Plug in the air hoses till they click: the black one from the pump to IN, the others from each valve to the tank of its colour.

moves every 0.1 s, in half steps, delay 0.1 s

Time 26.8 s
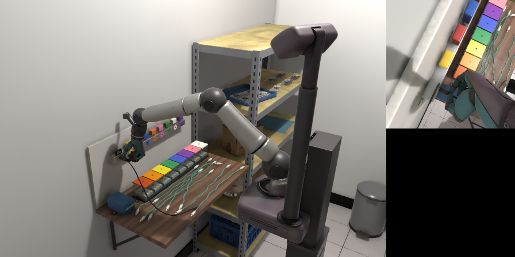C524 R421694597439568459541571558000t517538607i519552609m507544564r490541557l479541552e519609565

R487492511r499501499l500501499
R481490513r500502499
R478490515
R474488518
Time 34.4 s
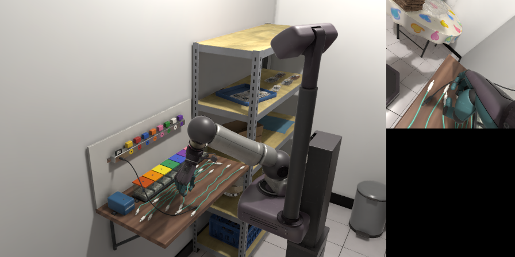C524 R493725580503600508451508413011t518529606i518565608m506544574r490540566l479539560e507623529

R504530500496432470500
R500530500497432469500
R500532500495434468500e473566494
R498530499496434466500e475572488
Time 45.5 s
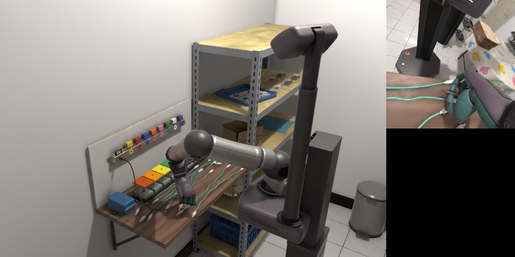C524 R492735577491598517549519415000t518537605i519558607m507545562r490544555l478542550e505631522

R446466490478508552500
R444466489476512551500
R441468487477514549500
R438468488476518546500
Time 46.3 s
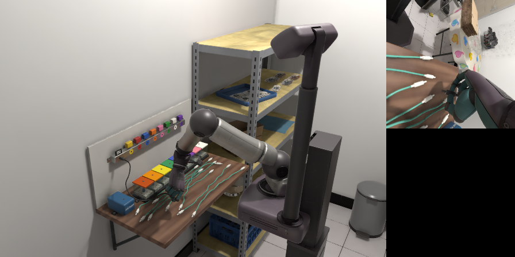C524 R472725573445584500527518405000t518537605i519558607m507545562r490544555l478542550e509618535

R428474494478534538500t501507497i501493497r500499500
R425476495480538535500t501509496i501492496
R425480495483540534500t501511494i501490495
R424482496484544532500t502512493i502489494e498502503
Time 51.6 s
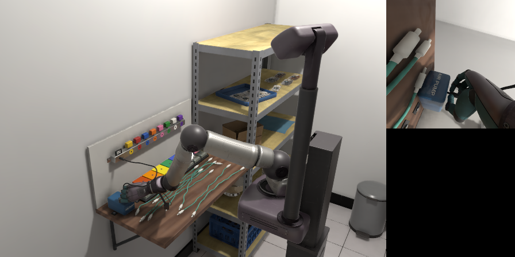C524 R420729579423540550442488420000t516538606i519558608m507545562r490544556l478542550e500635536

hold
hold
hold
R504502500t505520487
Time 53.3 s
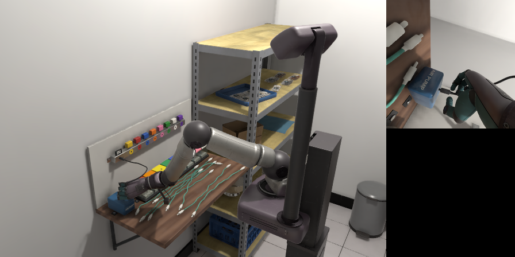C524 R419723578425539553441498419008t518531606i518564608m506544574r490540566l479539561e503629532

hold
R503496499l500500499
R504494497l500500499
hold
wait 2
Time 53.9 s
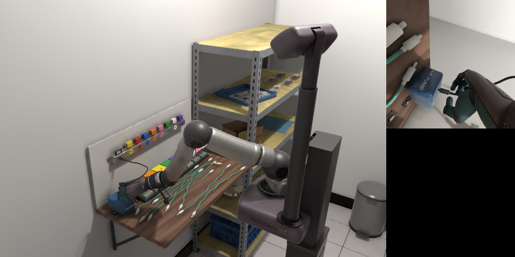C524 R420722578425539553441498419008t517531606i518564608m506544574r490540566l479539560e504628532

R502498501
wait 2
Rt500505500i501495500
hold
Ri500495500
Ri500495500
Ri500495500
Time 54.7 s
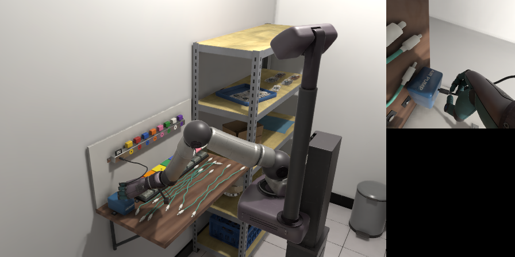C524 R419722578425539553441498419001t518535606i518559608m506544574r490540566l479539560e504628532

Rt500499500i500499500
Rt500500499i500497498
Rt501506497i502493496m500500497r500501498l500500498
Rt501510495i502488494r500500497l501500497
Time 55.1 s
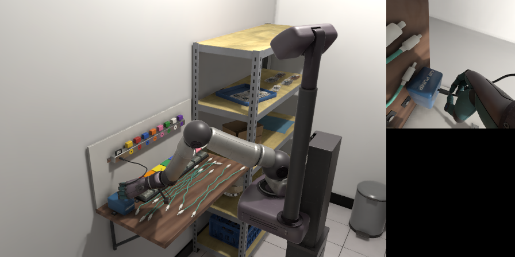C524 R419722578425539553441498419000t517535606i518557608m506544574r490540566l479539560e504628532

Rt501511494i502488493m500500497
Rm500500497r500500497l501501497
Rt502511494i502488493m500500497r500500497
Rm500500497l500500498
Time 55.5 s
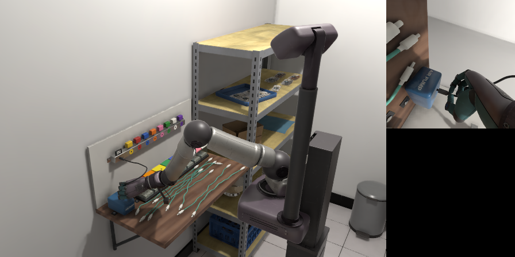C524 R419721578425538553441497419000t518538605i521554608m506544570r491540562l479539556e504628532

Rm500500497r500500497l500500498
hold
Rm500500497r499501497l500500498
hold
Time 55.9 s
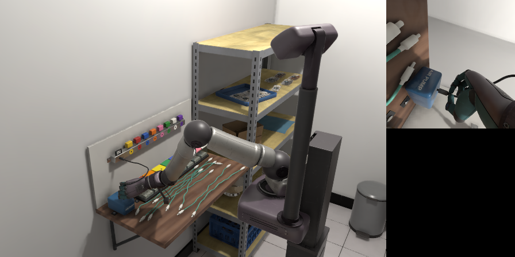C524 R419722578425539553441498419000t517538605i519554608m506544566r491540559l479540553e504628532

R503506502t503515491i503484489m500501498l500501498
R503512502t504518489i504482487m500501498r500501499
R503520502l500501499
R507526504t504519488r500501499l500501499
R510532503i504481486r500501499
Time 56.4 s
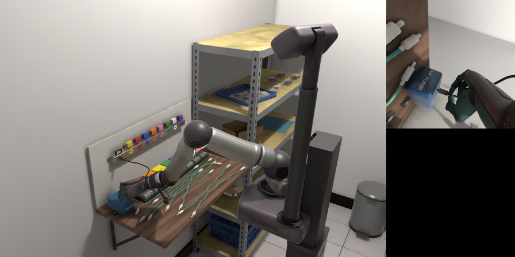C524 R419722578425538553441497419000t516538605i519554608m506545563r490541557l479541551e503628532

R513536505r500502499
R511534504
hold
hold
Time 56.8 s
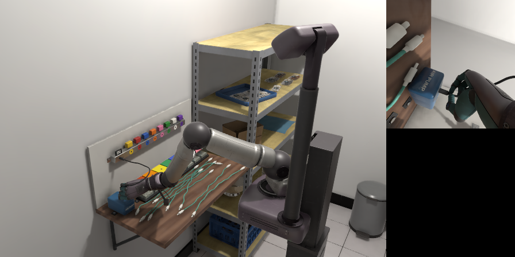C524 R419723578424537553442496419000t516539605i519555609m506545563r490543556l478542551e502630533

hold
R507524504
R506520506
R508528507
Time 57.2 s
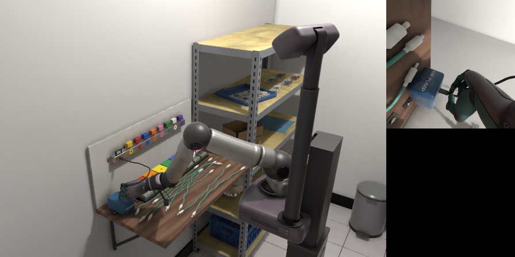C524 R419723578424537553442496419000t516539605i519555609m506545563r490543556l478542551e502630533

R511538509
R511540509
hold
hold
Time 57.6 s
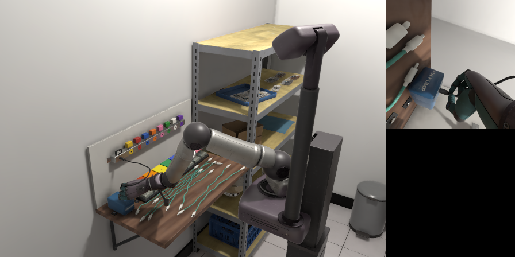C524 R419723578424537553442496419000t516539605i519555609m506545563r490543556l478542551e502630533

hold
R510528506
R510520503
R514530503
R518544505
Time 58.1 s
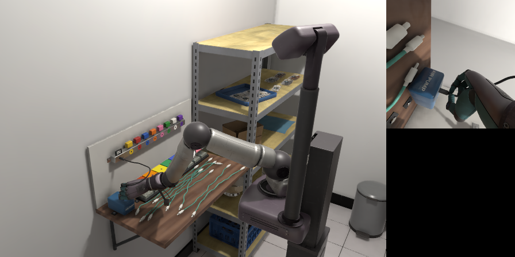C524 R420723578424538553442496419000t516540605i519555609m506545563r490543556l478542551e502630533

R519546506
hold
R518546505
hold
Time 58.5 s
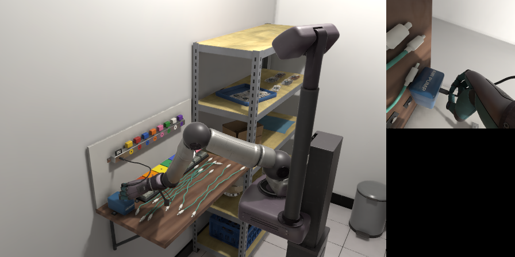C524 R420723578423536553442495419000t516540605i518556609m506545563r490543556l478542551e502631533

hold
R512534502
R508520502
R503506499
R499494497i505478485
R499492497
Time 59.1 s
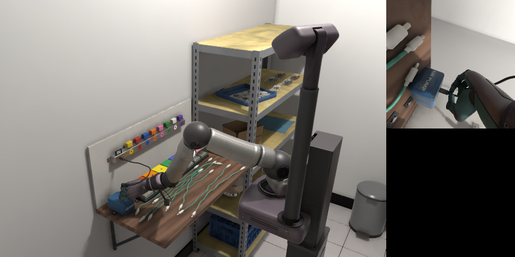C524 R420723578424538553441496419000t516540606i518556609m506545563r490543556l478542551e503630533

hold
hold
hold
Rt504519487i505479484
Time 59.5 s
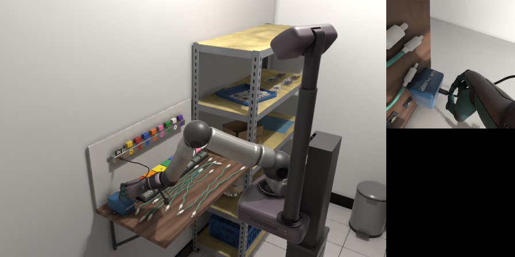C524 R420723578425539553441498419000t516539606i519554609m506545563r490543556l478542551e504628533

hold
hold
hold
Ri505481484
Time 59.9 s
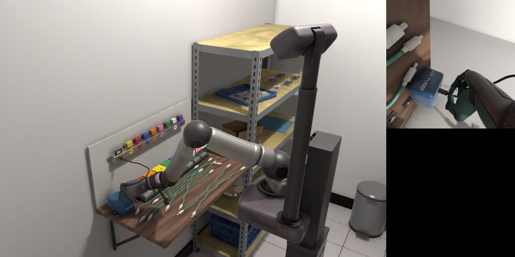C524 R420723578425539554441498419000t517539607i519554610m506545563r490543556l478542551e504628533

Rt502511493i502489491m500499503r500498503l501499502
Rt501499498i500502496m500499508r500497508l501498505
Rt501492501i499509498m500500508r500498506l501498508
Rt500490502i498510499m500500506
Rt499492501i498508501r500500502
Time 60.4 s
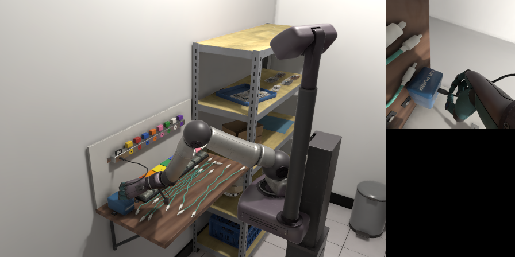C524 R419722578425538554441498419000t518537605i519556607m506544570r490541562l479539556e504628533

Rt499498499i499502500m500500502r500500502l500500502
Rm500500502r500500502
Rt500501500i500499500m500500502r500500502
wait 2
R502498501501500498500
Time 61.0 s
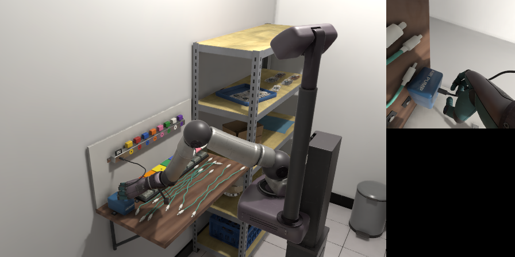C524 R420722578425539553441498419008t517531606i518563608m506543574r490541565l479539560e504628533

R501500503
R501498503
hold
hold
hold
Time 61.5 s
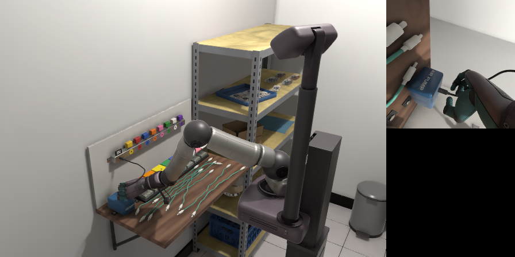C524 R419722578425539554441499419008t517531607i518563608m506543574r490541566l479539560e504628533

R503502502
R503504502
hold
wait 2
R503500499
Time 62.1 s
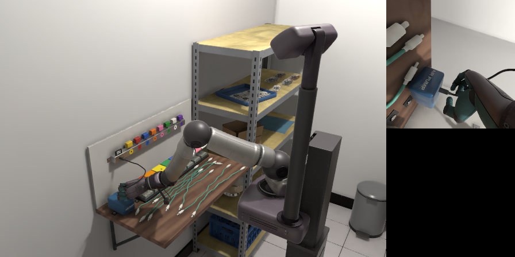C524 R419723578425539554441499419008t517531607i518563608m506543574r490541566l479539560e503628533

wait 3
Rt500504500i500495500
hold
Ri500495500
Rt500502500i501495500
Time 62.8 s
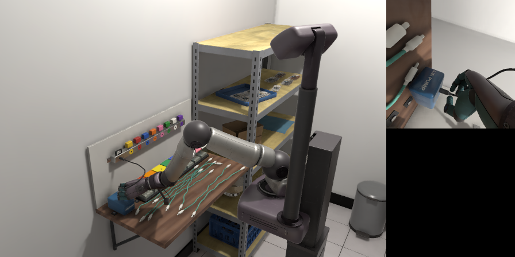C524 R419723578425539554441499419003t517534607i518559608m506543574r490541566l479539560e503629533

Rt500502500i501495500
Rt500502500i501495500
Rt500502500i500500499
Rt500503500
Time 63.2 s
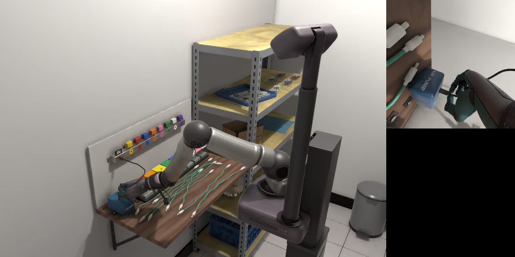C524 R419723578425539554441499419000t517536607i519555609m506544574r490541566l479539560e503629533

Rt500498499i500499499
Rt501502498i501495498m500500499l500500499
Rt501504497i501492497m500500497r500500497l500500497
Rt501506497i501492496l501500497
Rt501507497i501492496m500500497r500500497
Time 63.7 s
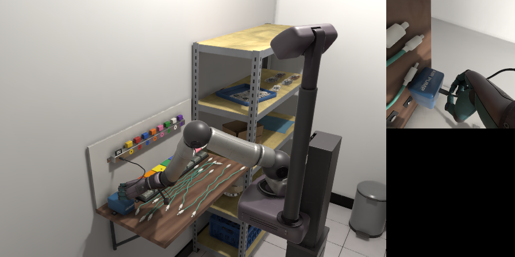C524 R419723578425539554441499419000t518537606i519554608m506544573r490541565l479539559e503628533

Rt501508496i502491495m500500497r500500497l501501497
Rt501509495i502490494m500500497
Rt501511494i502488493m500500497r500500497l500500498
Ri501487492m500500497r500500497l500500498
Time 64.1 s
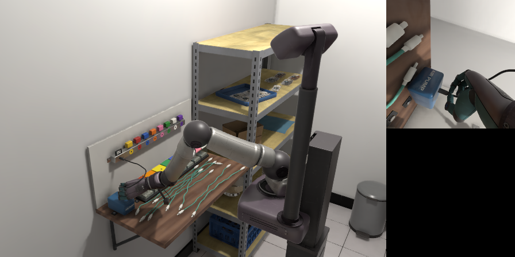C524 R419723578425539554441498419000t518538606i520554608m506544569r490541561l479540555e503628533

Rt501512493m500500497l500500498
Rm500500497r499501498l500500498
hold
Ri502487492m500501498r499501498l500501499
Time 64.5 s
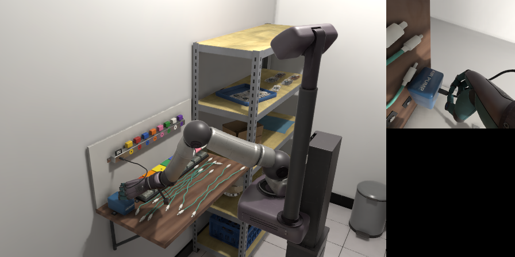C524 R419723578425539554441498419000t518538606i520554608m506544565r490541558l479540552e503628533

R506506506t502518489i503482487r500501499
R509512508t503519488i504481486l500501499
R511518509r500502499l500501499
R511524509t503519487
R512528507m500500499
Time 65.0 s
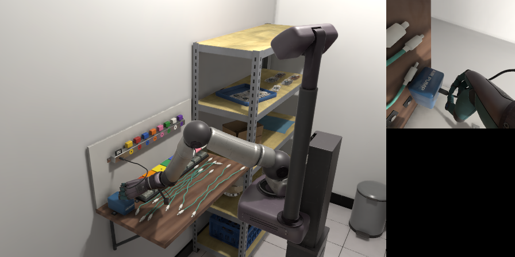C524 R419723578425539553441498419000t517538606i519554608m506545563r490542556l478541551e503629533

R514534508
hold
hold
hold
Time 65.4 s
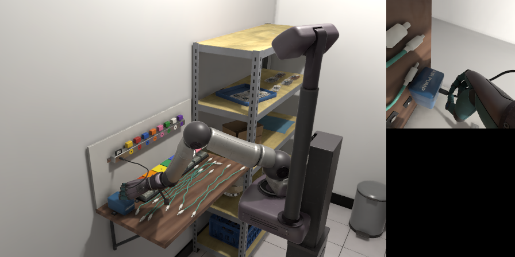C524 R420723578424537553442497419000t517539606i519554608m506545562r490543556l478542551e503630533

hold
R509526509
R504520509e494512494
R509528509
R512538511
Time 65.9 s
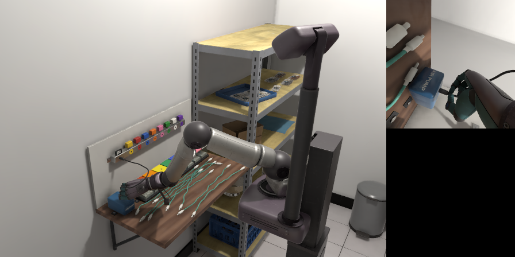C524 R420723578424538553442497419000t517539606i519554608m506545562r490543556l478542551e503629533

R512542511
hold
hold
hold
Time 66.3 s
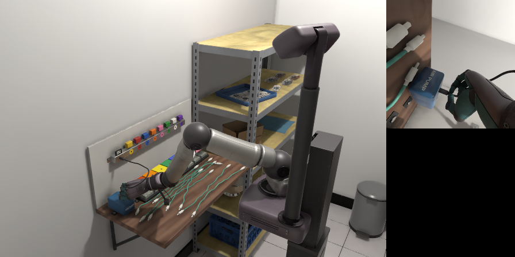C524 R420723578424537553442496419000t517539606i519555608m506545562r490543556l478542551e502630533

hold
R511530509
R512522507
R516532509
R520544509
R520548509
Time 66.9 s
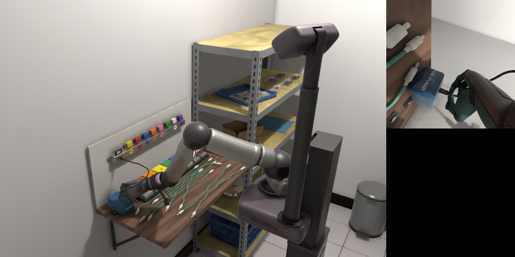C524 R420723578424538553442497419000t517539606i519555608m506545562r490543556l478542551e503630533

hold
R520548509
hold
hold
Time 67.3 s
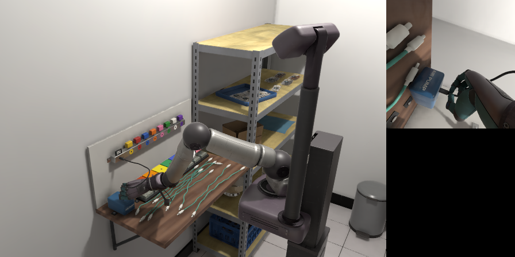C524 R420723578423537553442496419000t516540606i518556609m506545562r490543556l478542551e502631533

R513534505
R510520503
R504506500
R501496498
R501494498
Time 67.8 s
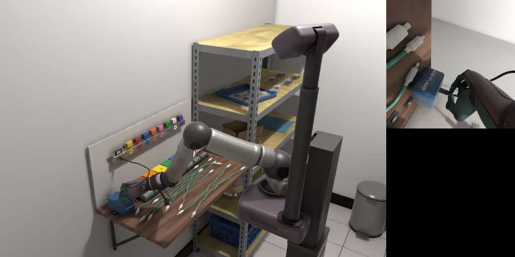C524 R420723578424538553441497419000t517540606i518556609m506545562r490543556l478542551e503630533

R500494500
Rt503518487i505479484
R502494501
hold
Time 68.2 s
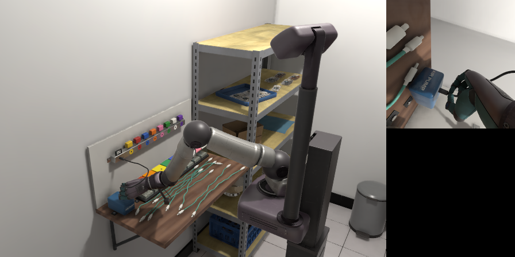C524 R420723578425539554441498419000t517539606i519554609m506545562r490543556l478542551e503628532

hold
hold
Rt502513491i503486489m500500503r500499502l500499501
Rt501501497i501498496m500499506r500499503l501498505
Rt500493501i499508498m500497509r500498508l500499506
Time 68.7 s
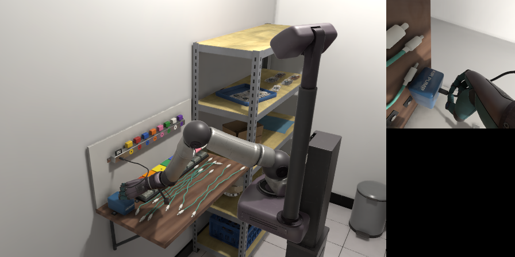C524 R420723578425539554441499419000t517539606i519554609m506545563r490543556l478541551e503628532

Rt500491502i499509499m500499508r500498505l501499507
Rt499491502i498509501m500499504r500499504
Rt500497500i499503501m500500502r500500504l501499503
Rm500501502r500500504
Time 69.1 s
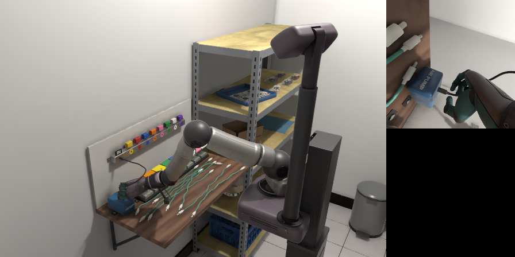C524 R420722578425539554441499419007t518531607i518563607m506543572r490541563l479539558e504628532

Rr500500502
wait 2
R502500501
R501500503
hold
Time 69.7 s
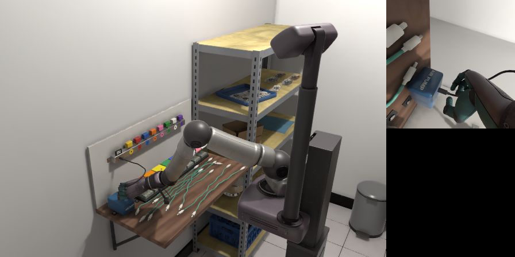C524 R420722578425539554441499419008t518531607i518563608m507543574r490541566l479539560e503628532

hold
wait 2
R503502502
R502504501
hold
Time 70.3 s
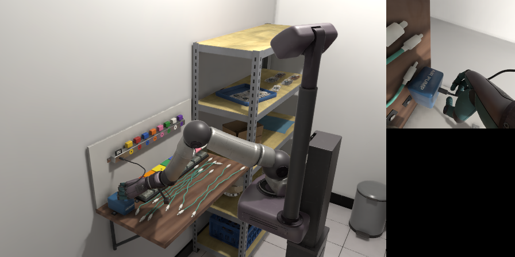C524 R419723578425539554441499419008t518531607i518563608m507543574r490541566l479539560e503628532

R502502501
hold
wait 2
Rt500504500i501495500
hold
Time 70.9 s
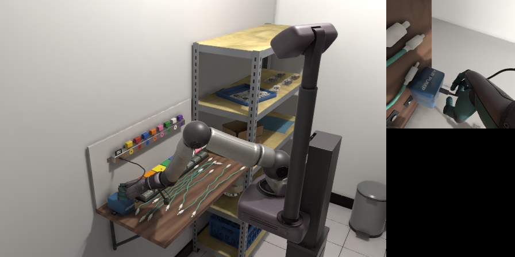C524 R419723578425539554441499419008t518531607i518563608m507543574r490541566l479539560e503629532

Rt500504500i501495500
Ri500495500
Ri500495500
Rt500497500i501495500
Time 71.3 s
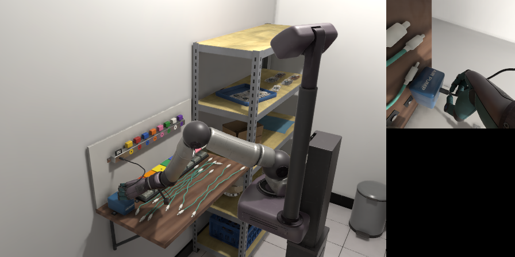C524 R419723578425539554441499419000t518535607i519557608m507543574r490541566l479539560e503629532

Rt500500499i500497499
Rt500505497i501494496m500500498r500500498l500500498
Rt501511494i502490493m500500497r500500497l500500497
Rt502512494i503488492m500500497r500500497l501500497
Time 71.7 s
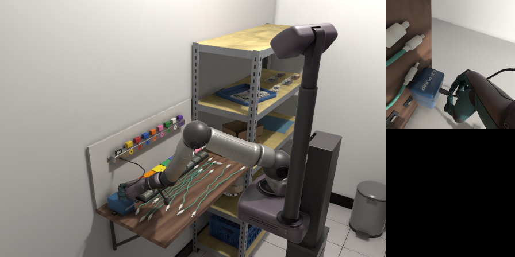C524 R419723578425539554441499419000t518536606i519554608m507543574r490541566l479539559e503629532

Rt501510495i502489493m500500497r500500497l501501497
Rt501511495i502488493m500500497r500500497
Rm500500497r500500497l500500498
Rt501511494i502487492m500500497r500500497l500500498
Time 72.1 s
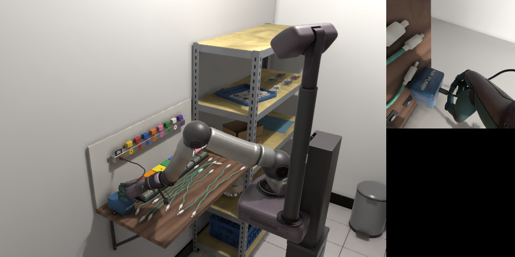C524 R419723578425539554441498419000t518538605i520554608m507544570r490540562l479540556e503629532

Rm500500497l500500498
Rt501512493m500500497r500501497l500501498
hold
Rm500500497l500501498
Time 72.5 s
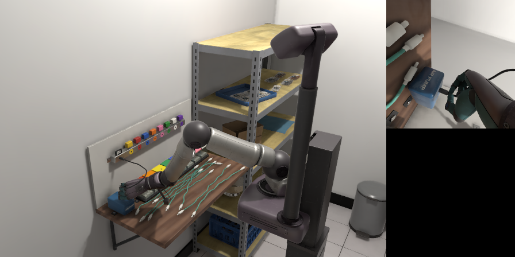C524 R419723578425539554441498419000t517538606i519554608m507544566r490541559l479540553e503629532

R506504501t502517490i504482488m500501498r499501499
R509510505t503518488i505481486l500501499
R512516507m500501499r500501499
R512522507t503519488i505480485r500501499
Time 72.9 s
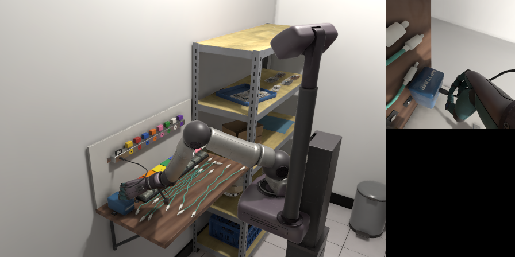C524 R419723578425539554441498419000t517538606i519554609m507544563r490542557l478541551e503629532

R515526506
R515532506
R515534506
hold
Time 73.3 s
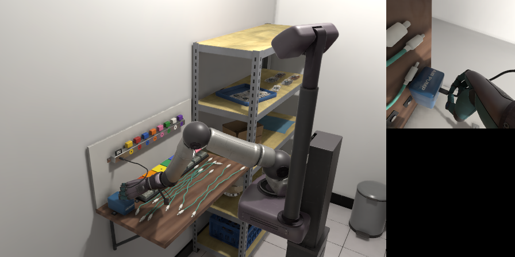C524 R420723578424538553442497419000t517539606i519554609m507545563r490543556l478542551e502630533

hold
hold
R511524504
R508514502
R504504500
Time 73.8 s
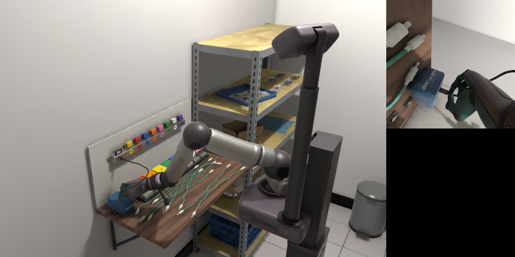C524 R420723578424538553442497419000t517540606i518555609m507545563r490543556l478542551e502630533

R501494498
hold
R502492501
R502494501
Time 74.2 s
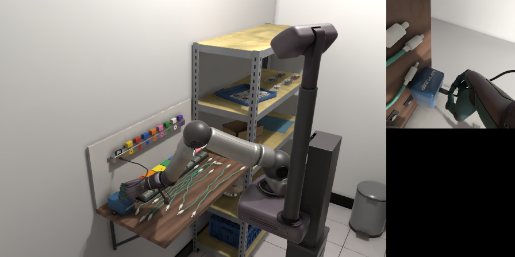C524 R420723578425539554441498419000t517539606i519554609m507545563r490543556l478542551e503628533

Rt503515490i504482487r500501499
hold
Rt503517489i505480486
Rt503517488i505480485
Rt502512492i503486490m500499502r500499502l500499501
Rt501501499i501499496m500499506r500499503l500499503
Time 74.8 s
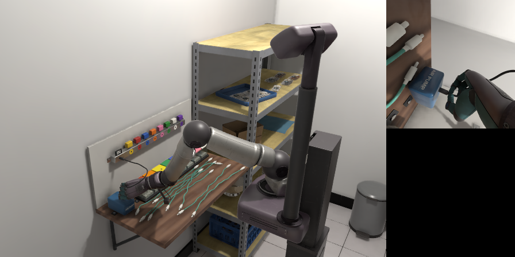C524 R419723578425539554441499419000t517539606i519554609m507545563r490543556l478542551e503628533

Rt500493501i499508498m500498507r500497508l501497506
Rt501491501i499510498m500500506r500499505l501498507
Rt500491501i499510500m499500506r500499503
Rt500496500i499504501r500500503
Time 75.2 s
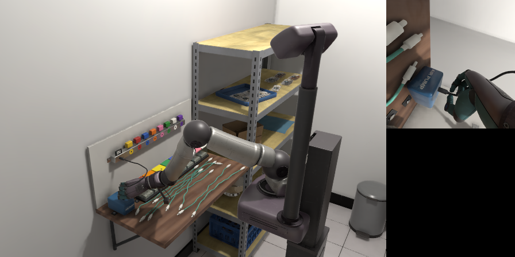C524 R419722578425539554441499419003t518534607i518560607m507543570r490541562l479539557e503628533

Rt500500499i500500501r500500504
Rm500500501r500500503
Rt500501500
hold
